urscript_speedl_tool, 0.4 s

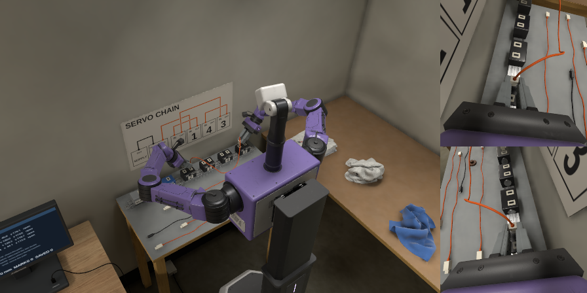R 113 1448 1637, -56 74 -38, -55 0 83, 16. L -166 1448 1454, 54 76 36, 55 0 -84, 16. Base. Camera 1550, 0 67 74, 100 0 0

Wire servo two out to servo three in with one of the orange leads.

speedl(in_tool([-0.015, 0.000, 0.017, 0.00, 0.00, 0.00]), a=5) # right
rq_move(255) # right
speedl(in_tool([-0.015, -0.001, 0.017, 0.00, 0.00, 0.00]), a=5) # left
rq_move(255) # left
set_base([0.000, 0.000, 0.000])
